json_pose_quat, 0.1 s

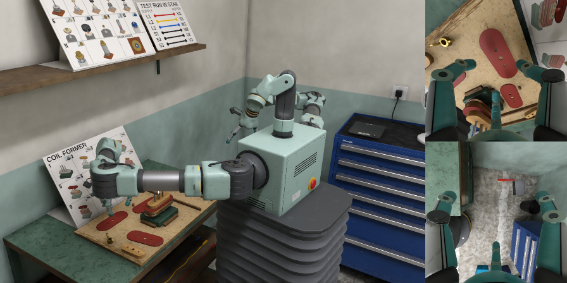R 431 -356 205, 39 -14 -91, -28 -96 2, 142, tips 0 -82 147, 71 41 147, -71 41 147. L 548 301 89, 1 -1 -100, 99 14 1, 80, tips 0 48 147, 42 -24 147, -42 -24 147. Camera -520 998 878, 59 -71 -39, -76 -65 1
{"right": {"position": [0.431, -0.356, 0.205], "rotation": [0.042, 0.968, -0.136, 0.207], "gripper": 0.142, "thumb": [0.000, -0.082, 0.147], "index": [0.071, 0.041, 0.147], "middle": [-0.071, 0.041, 0.147]}, "left": {"position": [0.548, 0.301, 0.089], "rotation": [0.006, 0.654, 0.756, 0.002], "gripper": 0.080, "thumb": [0.000, 0.048, 0.147], "index": [0.042, -0.024, 0.147], "middle": [-0.042, -0.024, 0.147]}}

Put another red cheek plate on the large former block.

{"right": {"position": [0.430, -0.355, 0.205]}, "left": {"position": [0.550, 0.304, 0.058], "rotation": [0.001, 0.655, 0.756, -0.003], "gripper": 0.081}}
